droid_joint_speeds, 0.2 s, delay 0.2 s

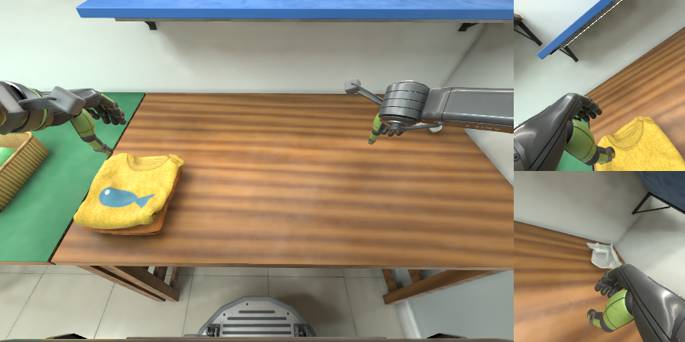R joints 112 53 -123 109 -130 77 -71, 543 -325 84, 16 -5 -99, 72 -67 15, 35, tips 15 22 124, 21 72 126, 4 72 125, -12 73 122, -27 75 109. L joints 128 82 -115 131 67 -63 56, 439 298 178, 18 -7 -98, -98 0 -18, 63, tips 15 -8 125, 21 -85 125, 4 -86 125, -12 -86 122, -27 -88 109. Torso joints 305. Base. Head 0 52. Camera 97 0 487, 62 0 -78, 0 -100 0

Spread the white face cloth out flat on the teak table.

[-0.19, -0.13, 0.04, -0.66, 0.14, -0.34, -0.29, 0.63, 0.000, 0.000, 0.000, 0.000, 0.000, 0.000, 0.000, 0.000, 0.000, 0.000, 0.000, 0.000, 0.000, 0.000, 0.000, 0.00, 0.00, 0.00, 0.00, 0.00, 0.00, 0.00, 0.35, 0.000, 0.000, 0.000, 0.000, 0.000, 0.000, 0.000, 0.000, 0.000, 0.000, 0.000, 0.000, 0.000, 0.000, 0.000, 0.000, 0.000, 0.000, 0.00, 0.00, 0.00]
